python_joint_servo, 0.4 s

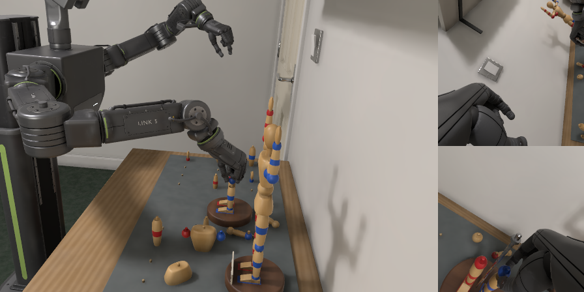R joints 87 56 -85 90 74 -57 42, 624 -266 126, 0 19 -98, 100 0 0, 5, tips 13 27 105, 13 54 105, 6 37 57, -9 35 50, -18 34 46. L joints 116 56 -82 109 83 -63 17, 542 167 371, 42 1 -91, -72 61 -33, 17, tips 13 -19 104, 12 -60 105, 6 -37 62, -8 -33 55, -18 -33 50. Torso joints 587. Base. Camera 672 -1070 538, -10 92 -38, 99 13 6
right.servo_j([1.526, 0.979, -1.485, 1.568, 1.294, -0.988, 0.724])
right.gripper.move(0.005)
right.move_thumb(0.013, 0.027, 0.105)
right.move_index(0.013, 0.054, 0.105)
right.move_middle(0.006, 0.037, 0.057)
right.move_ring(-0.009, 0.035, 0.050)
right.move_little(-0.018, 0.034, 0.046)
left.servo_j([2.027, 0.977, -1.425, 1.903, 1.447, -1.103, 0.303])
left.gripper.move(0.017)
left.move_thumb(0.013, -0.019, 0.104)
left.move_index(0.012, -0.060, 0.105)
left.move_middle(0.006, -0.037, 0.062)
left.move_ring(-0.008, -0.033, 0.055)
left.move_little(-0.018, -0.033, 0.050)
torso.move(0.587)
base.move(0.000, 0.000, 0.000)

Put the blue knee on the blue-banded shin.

right.servo_j([1.509, 0.980, -1.488, 1.570, 1.284, -0.968, 0.729])
right.gripper.move(0.000)
right.move_thumb(0.014, 0.033, 0.103)
right.move_index(0.013, 0.048, 0.104)
left.move_thumb(0.013, -0.020, 0.104)
left.move_little(-0.018, -0.033, 0.049)
